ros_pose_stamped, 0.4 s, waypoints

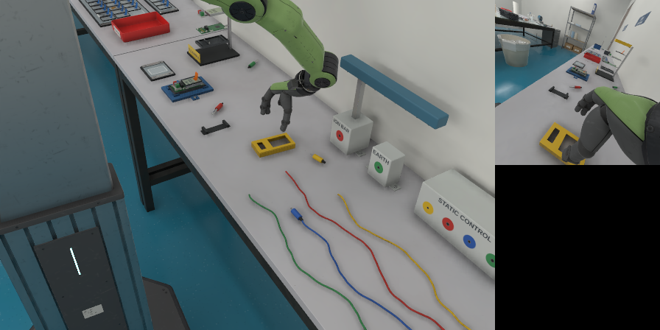R 19 -587 900, 1 24 -97, 100 9 3, 73, tips 15 3 124, 24 90 126, 7 91 125, -10 40 66. Base. Camera -936 -51 1635, 70 -33 -64, -43 -90 0
pose: {position: {x: 0.0195, y: -0.5869, z: 0.9003}, orientation: {x: -0.670, y: -0.733, z: -0.092, w: 0.076}}
gripper: {position: 0.0725}
thumb: {thumb_x: 0.0153, thumb_y: 0.0030, thumb_z: 0.1244}
index: {index_x: 0.0241, index_y: 0.0901, index_z: 0.1257}
middle: {middle_x: 0.0068, middle_y: 0.0910, middle_z: 0.1251}
ring: {ring_x: -0.0099, ring_y: 0.0400, ring_z: 0.0659}
base: {forward: 0.0000, left: 0.0000, turn_left: 0.000}

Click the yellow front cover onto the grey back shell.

pose: {position: {x: 0.0197, y: -0.5856, z: 0.8157}, orientation: {x: -0.723, y: -0.691, z: -0.003, w: -0.006}}
thumb: {thumb_x: 0.0154, thumb_y: 0.0031, thumb_z: 0.1244}
index: {index_x: 0.0240, index_y: 0.0903, index_z: 0.1256}
middle: {middle_x: 0.0067, middle_y: 0.0912, middle_z: 0.1251}
ring: {ring_x: -0.0099, ring_y: 0.0398, ring_z: 0.0659}
